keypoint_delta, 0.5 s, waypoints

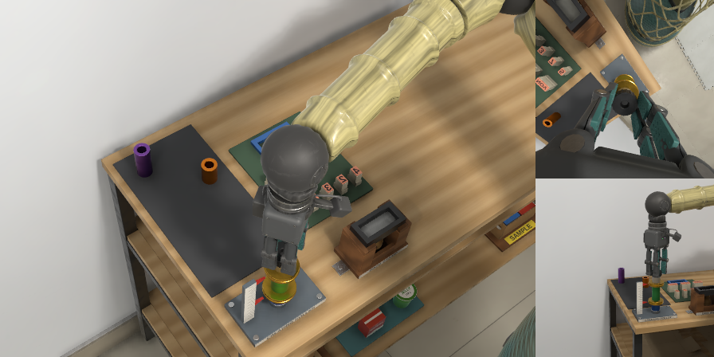R 70 1023 592, 0 100 -1, -31 -1 -95, 35. Camera 1197, 4 82 58, 100 -4 0

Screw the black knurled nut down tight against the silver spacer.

R500500501515500480484500521
